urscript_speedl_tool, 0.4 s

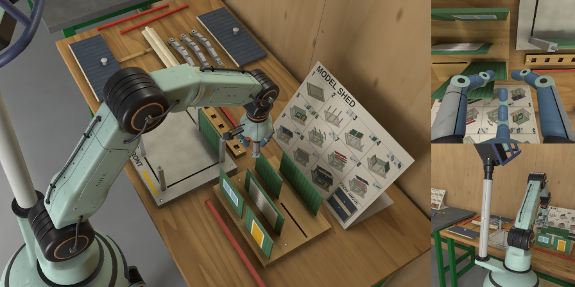R 117 1060 762, 3 100 2, 1 -2 100, 34, tips 0 -25 146, 22 12 146, -22 13 146. Base. Camera 1218, 0 81 59, 100 0 0

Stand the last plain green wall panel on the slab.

speedl(in_tool([-0.090, -0.078, 0.034, -0.01, -0.01, 0.01]), a=5)
rq_move(194)
set_thumb([0.000, 0.000, 0.000])
set_index([0.000, 0.000, 0.000])
set_middle([0.000, 0.000, 0.000])
set_base([0.000, 0.000, 0.000])
